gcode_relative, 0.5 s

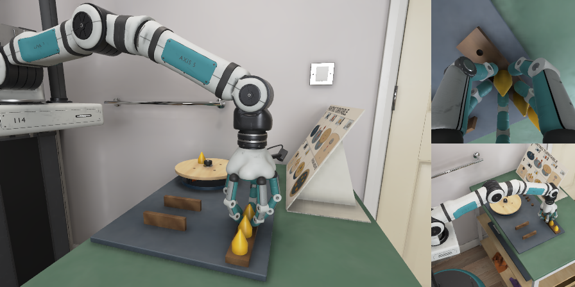R 783 80 42, 0 0 -100, 14 -99 0, 35, tips 0 -26 146, 25 -8 147, 15 21 147, -15 21 147, -24 -8 147. Base. Camera 928 -368 288, -45 87 -19, 89 46 0

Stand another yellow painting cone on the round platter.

G91 G1 X-0.4 Y0.1 Z-0.6 A0.0 B0.0 C0.0 S25.3
M100 (thumb) 0.0 5.1 0.0
M100 (index) -4.5 2.3 0.0
M100 (middle) -2.9 -3.4 -0.2
M100 (ring) 2.5 -3.9 0.0
M100 (little) 5.2 2.0 0.0
